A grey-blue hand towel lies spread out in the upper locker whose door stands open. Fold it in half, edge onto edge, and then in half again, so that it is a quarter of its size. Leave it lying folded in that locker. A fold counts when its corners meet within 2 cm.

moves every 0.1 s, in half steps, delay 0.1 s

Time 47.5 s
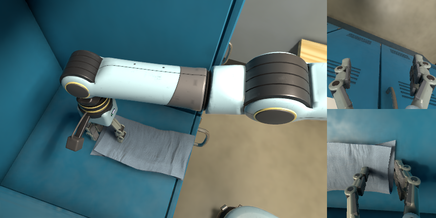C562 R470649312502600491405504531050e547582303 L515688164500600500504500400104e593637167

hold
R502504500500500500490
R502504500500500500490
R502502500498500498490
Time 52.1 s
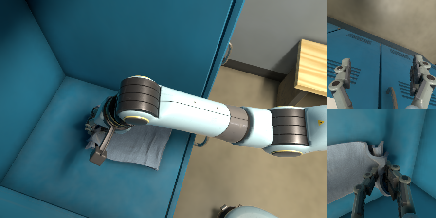C562 R466640313447583517420444524007e568621301 L515688164500600500504500400104e593637167

R528488497511500534500
R526490497511502534500
R528492495511502534500
R530492493509500532500
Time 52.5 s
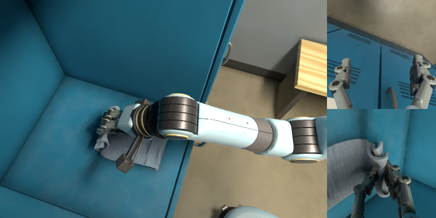C562 R472638312429566523437425519007e583633301 L515688164500600500504500400104e593637167

R534494493509500530500
R540498493509500528500
R544504491509500526500
R536504493506500520500
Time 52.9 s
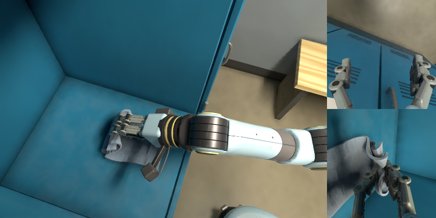C562 R480637310416548526454412514007e598641299 L515688164500600500504500400104e593637167

R524502494504500512500
R512500498
R504500500502500502500
hold
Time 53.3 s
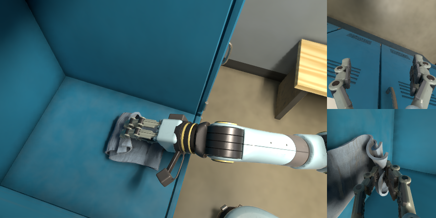C562 R485637309413541527461409512007e608644298 L515688164500600500504500400104e593637167

hold
R500500500
R502500500
R510502498500500502500
R522506494502500504500
R536510491502500508500
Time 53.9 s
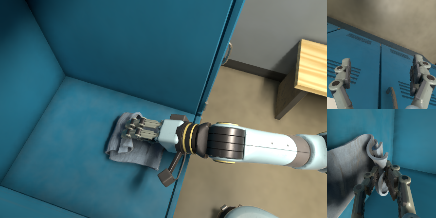C562 R486638309413540527461409511007e609644298 L514688164500600500504500400104e593637167

R546512489502502510500
R542510491502502508500
R530508493504500506500
R514504496
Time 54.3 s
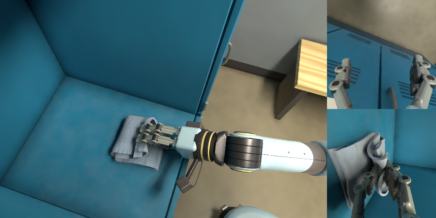C562 R494640307411535528466406510007e619646295 L515688164500600500504500400104e593637167

R504500498500500502500
hold
R500500500
hold
R500500500500500500536
